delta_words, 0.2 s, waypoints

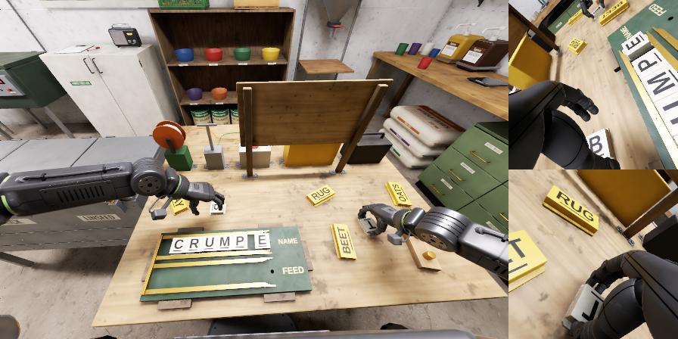R 368 521 251, 0 100 1, -16 -1 99, 41, tips 13 12 104, 20 66 106, 5 66 105, -8 34 55, -18 33 50. L -141 463 272, 1 100 0, -95 1 -31, 56, tips 13 -5 105, 20 -74 106, 5 -74 105, -8 -34 55, -18 -33 50. Base. Camera 539, 0 72 69, 100 0 0

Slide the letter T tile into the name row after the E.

R right 0 tipnear 1 cw 1 close 17t502528493i499488497m500488496r500500498l500500498 L left 80 down 1 away 39 ccw 3 open 1t500500500i500500500m500500500r500500500l499500499 B500500500
